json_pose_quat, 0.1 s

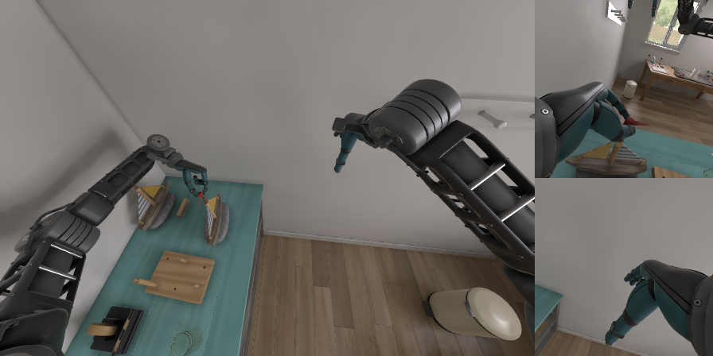R 608 -22 530, 9 12 -99, 98 15 10, 96, tips 15 -12 123, 21 106 124, 4 106 125, -13 107 122. L 472 393 282, -57 -46 -69, -61 79 -2, 3, tips 21 -31 125, 22 -59 125, 6 -40 63, -10 -38 59. Base. Camera 229 27 855, 56 22 -80, 37 -93 0
{"right": {"position": [0.608, -0.022, 0.530], "rotation": [0.007, -0.649, -0.757, -0.074], "gripper": 0.096, "thumb": [0.015, -0.012, 0.123], "index": [0.021, 0.106, 0.124], "middle": [0.004, 0.106, 0.125], "ring": [-0.013, 0.107, 0.122]}, "left": {"position": [0.472, 0.393, 0.282], "rotation": [0.372, 0.295, -0.869, 0.136], "gripper": 0.003, "thumb": [0.021, -0.031, 0.125], "index": [0.022, -0.059, 0.125], "middle": [0.006, -0.040, 0.063], "ring": [-0.010, -0.038, 0.059]}, "base": [0.000, 0.000, 0.000]}

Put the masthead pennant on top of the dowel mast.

{"right": {"position": [0.608, -0.022, 0.531]}, "left": {"position": [0.473, 0.393, 0.280], "rotation": [0.373, 0.296, -0.870, 0.129], "gripper": 0.000, "thumb": [0.022, -0.041, 0.122], "index": [0.021, -0.050, 0.122]}}
